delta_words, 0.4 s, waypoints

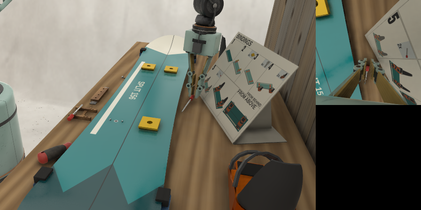R 182 476 1071, -2 100 -5, 89 0 -45, 12. Base. Camera 483, 3 46 89, 100 -7 0

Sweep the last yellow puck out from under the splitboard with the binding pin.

R down 11 away 1 tipaway 0 close 12
